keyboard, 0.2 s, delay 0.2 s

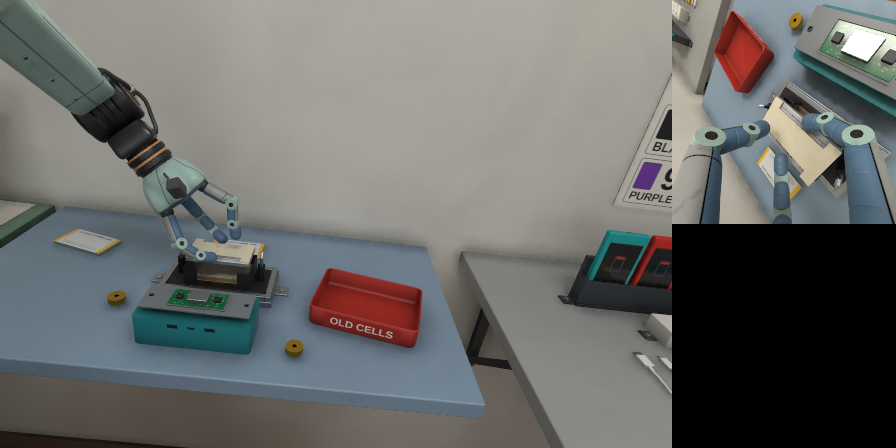R -146 338 588, 64 77 -1, -77 64 0, 46, tips 0 -26 144, 31 14 146, -31 13 146. Camera 1275, 5 44 90, 99 -12 0

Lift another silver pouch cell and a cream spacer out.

> r3 w32 x15
